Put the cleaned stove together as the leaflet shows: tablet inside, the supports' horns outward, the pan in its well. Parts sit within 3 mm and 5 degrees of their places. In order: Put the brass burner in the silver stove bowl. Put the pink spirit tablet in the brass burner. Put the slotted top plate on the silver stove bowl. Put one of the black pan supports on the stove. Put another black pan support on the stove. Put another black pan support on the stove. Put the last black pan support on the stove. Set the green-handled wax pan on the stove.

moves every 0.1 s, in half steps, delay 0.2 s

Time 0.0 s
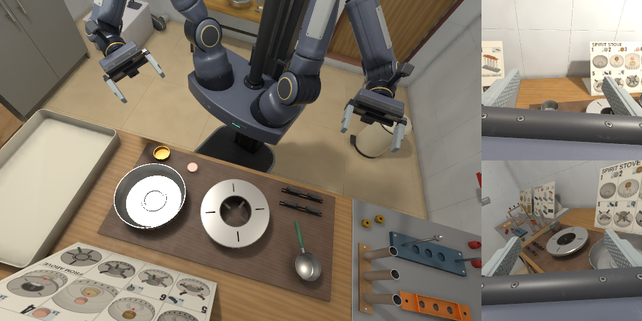C560 R451618366562507422424529442110e442555456 L589601326460507409409504540110e569550425

hold
B501495502
B502482506
R498500502 L498498502 B504466511
B506455515
B506454516
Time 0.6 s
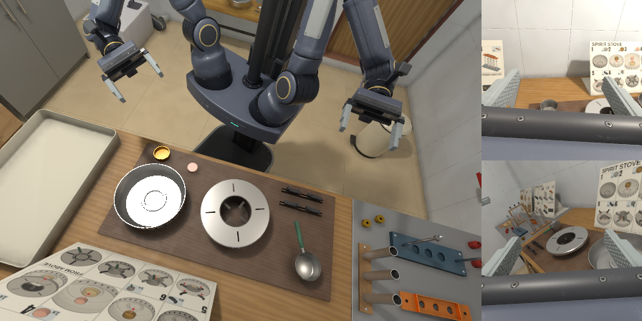C560 R448618367564507423425529441110e436555458 L586601329462507408408504539110e563550428

B505463513
B503478508
hold
hold
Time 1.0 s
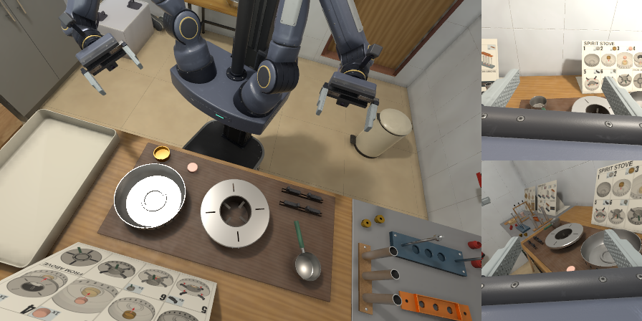C560 R434618372566506425427529438110e421555461 L574600339465507407407505535110e550550436

hold
hold
hold
hold
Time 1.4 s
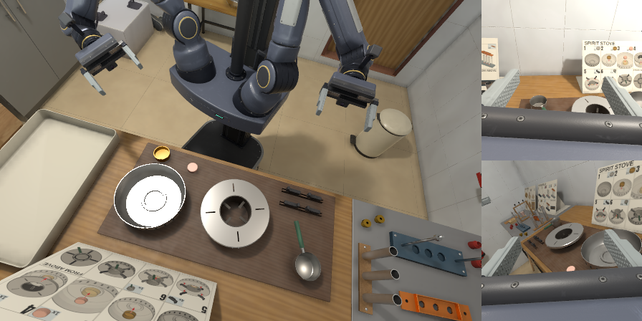C560 R436618372566507425427529438110e421555461 L576601339465507407407504535110e550550436

hold
hold
Le487490476
Le475484453
Le472482443
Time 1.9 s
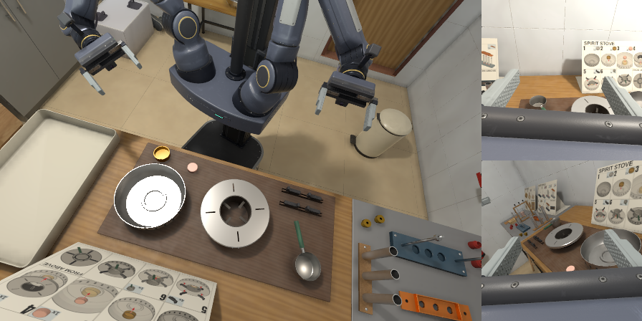C560 R436618372566507425427529438110e421555461 L576601339465507407407504535110e549550435

Le476486445
Le479488446
Le481490446
Le483492448
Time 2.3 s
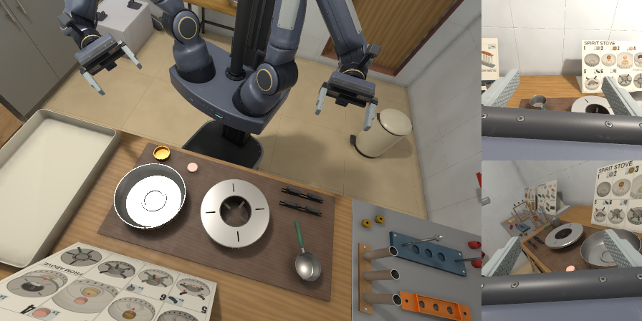C560 R436618372566507425427529438110e421555461 L576601339465507407406504535110e544546423

Le485494448
Le485496450
Le487496451
L492504503502504500470
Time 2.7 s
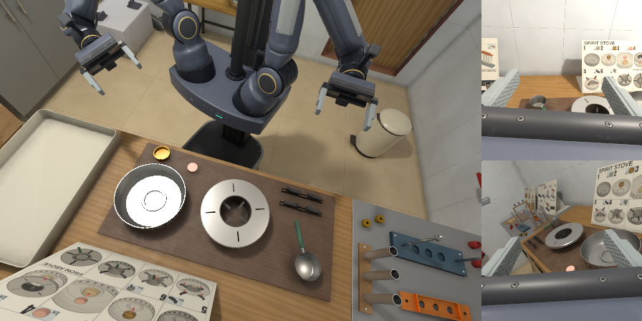C560 R436618372566507425427529438110e421555461 L576601339465507407406504535110e541545413

L474514505506514497500
L457524508508524497500
L443532510511530494500
L433538511515532492500
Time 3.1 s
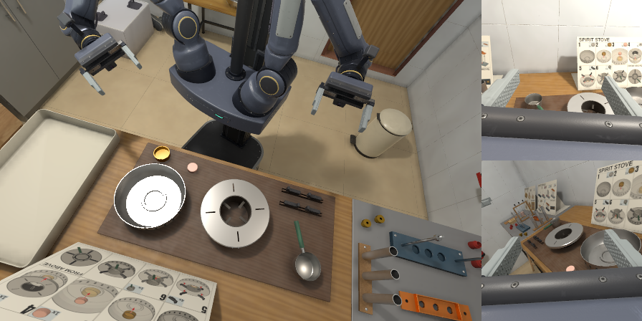C560 R436618372566507425427529438110e421555461 L571603339458511410410505543097e541545410

L425542514515534490500e499500506
L421544515515536488500e499500506
L417550515516536486500e497502510
L413552516516534486500e494502517
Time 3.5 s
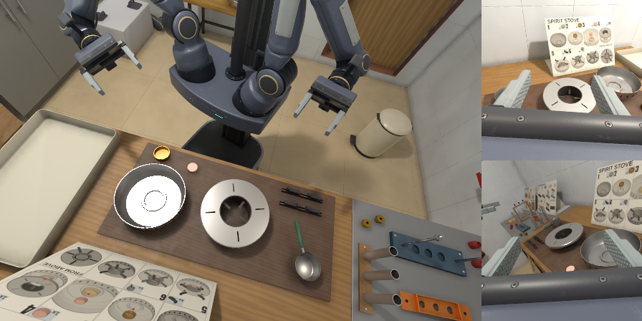C560 R436618372566507425427529438110e421555461 L556612342439523424423504564080e541545411

L406556519518534483500e495502521
L402558519517532479500e491504525
L399562518515530478500e494504527
L397564518515526478500e500504526
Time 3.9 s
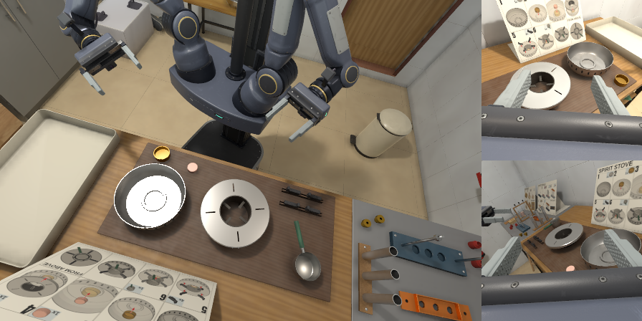C560 R436618372566507425427529438110e421555461 L537623344426539444441504581080e540545415

L397564518515522478500e501504522
L401562515513516476500e498502512
L399564516513510476500e504500503
L407560515511506478500e513496490
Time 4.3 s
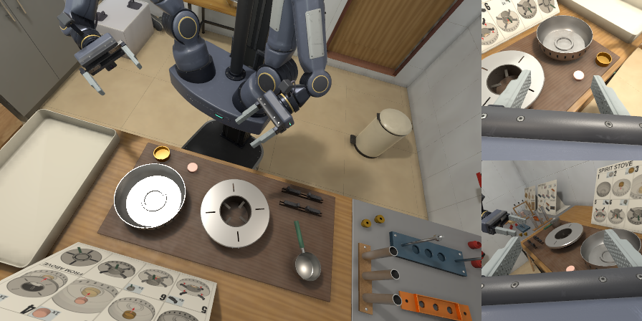C560 R436618372566507425427529438110e421555461 L515637347426556462456503590080e540546419

L423550512509502481500e533494475
L434544507510498483500e552492455
L440536506508496485500e539494444
L442534506506494487500e479498461
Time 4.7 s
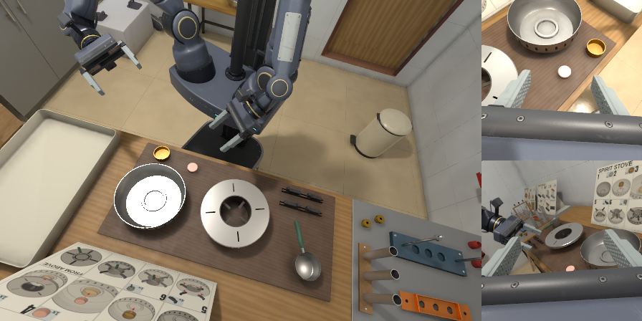C560 R435618372566507425427529438110e421555461 L498648350435569468459503591080e547545414

L444532505506492487500e414504493
L444534506508492487500e386514511
L430542507510488485500e372526523
L418554509514482482500e372538521
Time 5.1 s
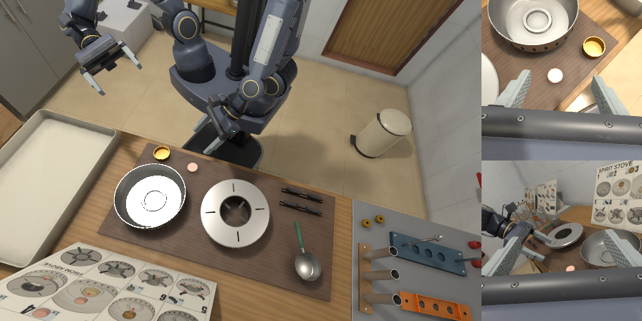C560 R435618372566507425427529438110e421555461 L486655351443577470455502589080e534546410

L413558512513478480500
L418552509514476482500
L422544508512476484500e404554533
L424544506514472486500e387580564
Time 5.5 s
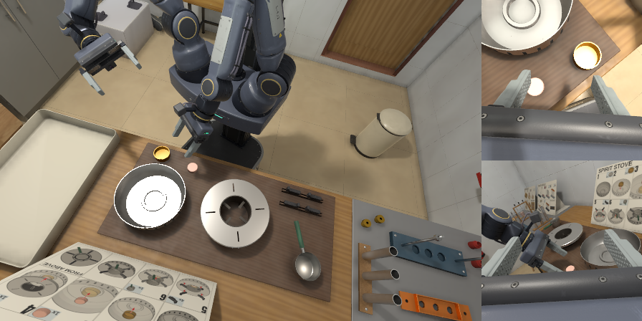C560 R435618372566507425427529438110e421555461 L469666352459586470443501582080e511553413

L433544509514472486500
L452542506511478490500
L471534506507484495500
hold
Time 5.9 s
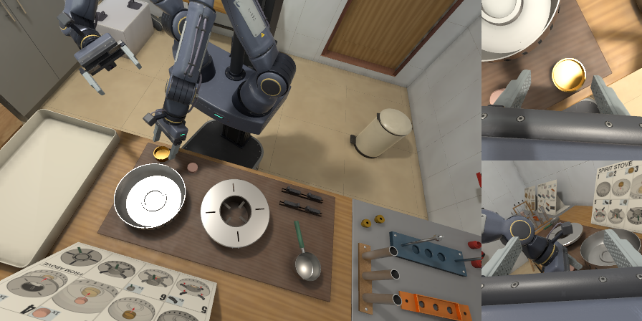C560 R435618372566507425427529438110e421555461 L455676353473592472430501571080e491570425

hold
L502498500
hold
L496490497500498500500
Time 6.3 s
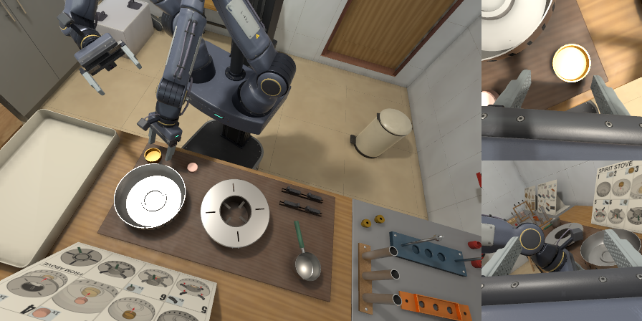C560 R435618372566507425427529438110e422555461 L453678354474593473427500568080e488573426

L481470492500492500500
L468458488498488500500
L468458486498486500500
L477470491500490500500
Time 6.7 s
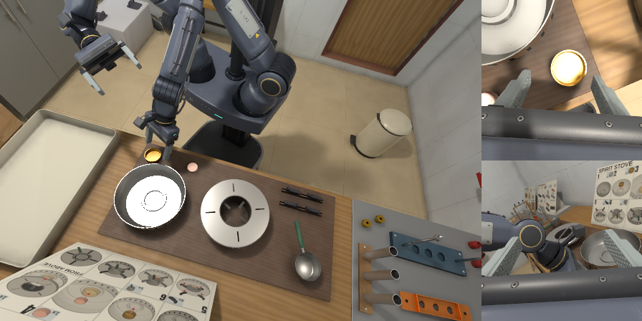C560 R435618372566507425427529438110e421555461 L449673352476593471424500565080e487575429

L489484495
L498494498
hold
hold
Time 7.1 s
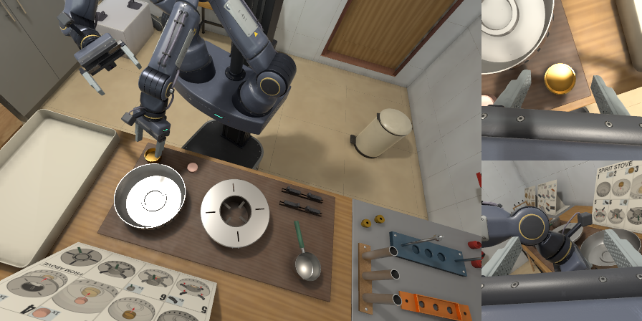C560 R435618372566507425427529438110e421555461 L446670351477593471421500562080e486577431

hold
hold
L504498501
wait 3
L504518499
L504536499
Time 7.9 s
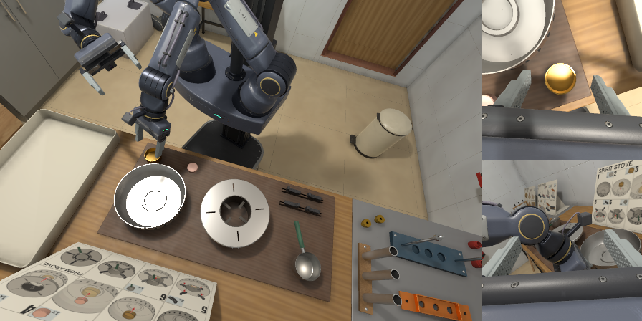C560 R435618372566507425427529438110e421555461 L446670351477593470421500562080e486577431

L504548499
L502546500
L502546502
L502540502
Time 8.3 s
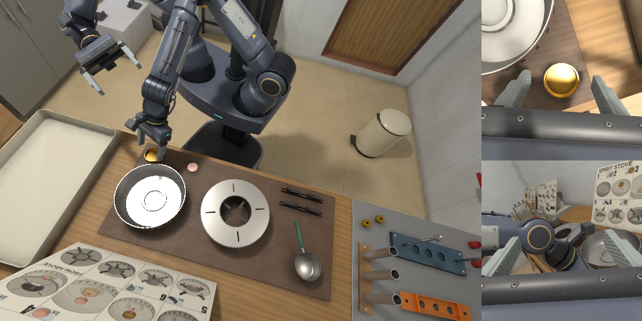C560 R435618372566507425427529438110e421555461 L446678351477593470421500562080e483580428

L502524502
L502508500
hold
L502498502500500502460
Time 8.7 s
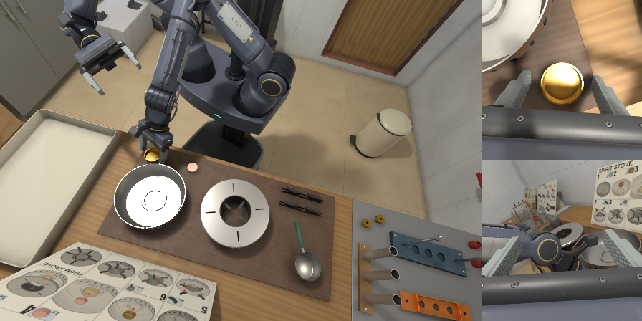C560 R435618372566507425427529438110e422555461 L446684351477593470421500562080e481582426

L502498500500500502460
L504498499500500500460
L502498500500500500460
L502498502500500500460
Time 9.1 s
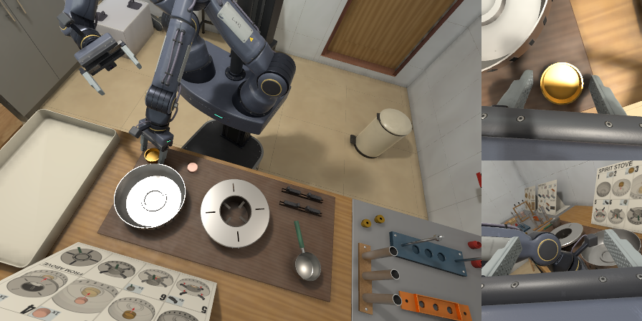C560 R435618372566507425427529438110e422555461 L446684351477593471421500562060e481581426

L502498500500500500490
L502498500500500500490
L502498500498500500490
hold
hold
